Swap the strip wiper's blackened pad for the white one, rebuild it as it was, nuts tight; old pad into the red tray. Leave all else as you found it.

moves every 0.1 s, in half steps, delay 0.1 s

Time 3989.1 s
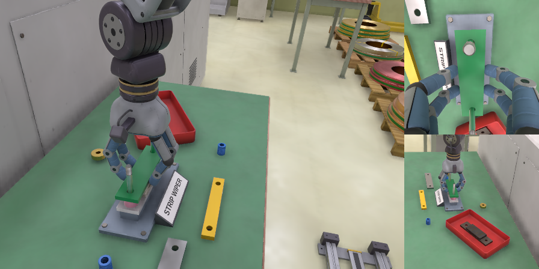C533 R481592362500600500402500518038t519473646i518527646m482527646r482473646e531459322

Rt500495500i500504500m500505500r500495500
Rt500493501i500507500m500507500r500493500
hold
Rt500497500i500503500m500503500r500497500
hold
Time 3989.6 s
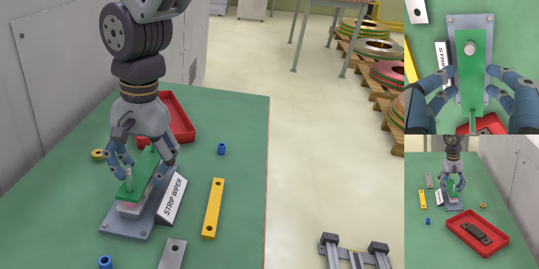C533 R481592362500600500402500518050t519467646i518533646m482533646r482467646e531459322

hold
R500480500
R500456500
R500422500
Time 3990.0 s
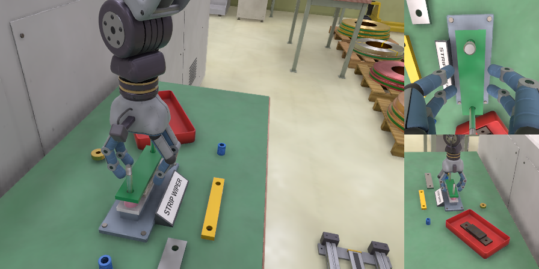C533 R481588362500600500402500518050t519466646i518533646m482533646r482467646e533458321

R500400498
R503384492
R507392477500500500500
R518426444
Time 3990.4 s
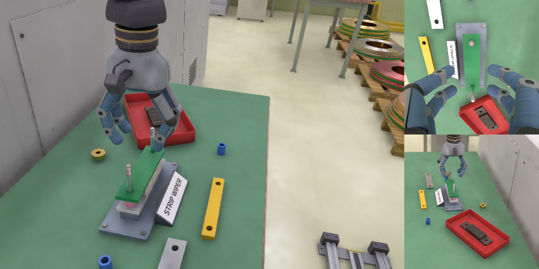C533 R481567360500600500402500518050t519466646i518533646m482533646r482467646e543450312

R530466410
R536490391
R537498387
R535502385
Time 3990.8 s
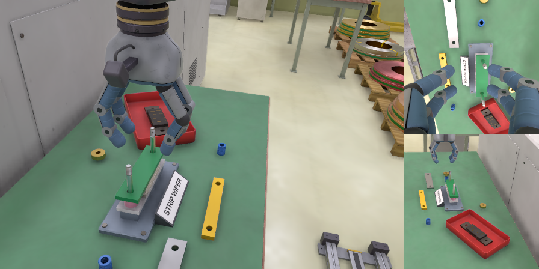C533 R488562340500600501402500518050t519466646i518533646m482533646r482467646e553444299

R535506387
R533526400
R527554418498502500500
R516584450
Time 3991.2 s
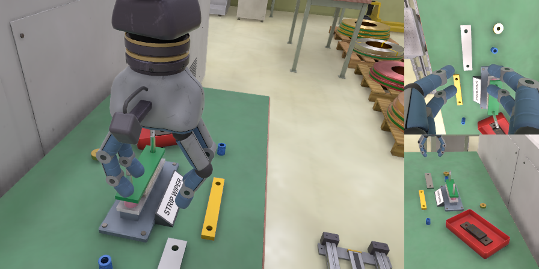C533 R495568320500600501402500518050t519466646i518533646m482533646r482467646e560442292

R508602479
R502612496
R500608500
R498586502500500500500
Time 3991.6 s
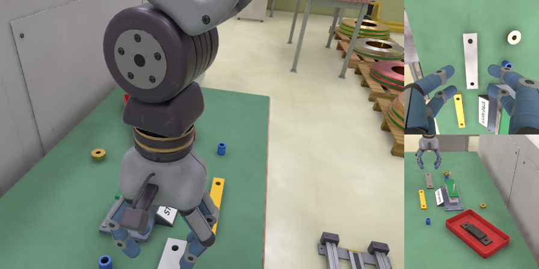C533 R496586317500600500402500519050t519466646i518533646m482533646r482467646e549445296

R500562502
R500532502
hold
hold
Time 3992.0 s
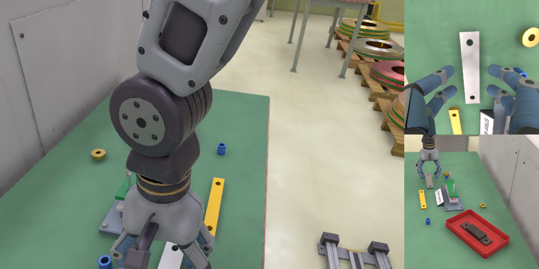C533 R496597317500600500402500519050t519466646i518533646m482533646r482467646e536450301

hold
R500512500500498500500t500501500i500499500m500499500r500501500
R502526500500496500500t499500500
R502534500t500507500i500490499m500490499r500510499
R502532500t500501500i500499500m500499500r500501500
